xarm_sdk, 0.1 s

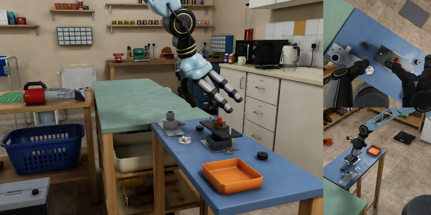R 795 249 994, 37 7 -93, 30 -95 4, 40, tips 0 -33 176, 30 124 157, 0 31 178, -30 124 157. Camera 283 -452 1204, 44 86 -25, 89 -46 -2
arm.set_servo_cartesian([795.2, 248.7, 994.2, 177.4, -21.8, 18.6])
arm.set_gripper_position(224)
arm.move_thumb(0.0, -32.9, 176.1)
arm.move_index(30.3, 124.0, 157.3)
arm.move_middle(0.0, 30.6, 177.9)
arm.move_ring(-30.3, 124.1, 157.0)

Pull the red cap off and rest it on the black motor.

arm.set_servo_cartesian([806.2, 207.2, 994.1, 177.4, -21.8, 27.1])
arm.set_gripper_position(223)
arm.move_thumb(0.0, -32.9, 176.2)
arm.move_middle(0.0, 30.1, 178.1)
arm.move_ring(-30.3, 124.0, 157.4)
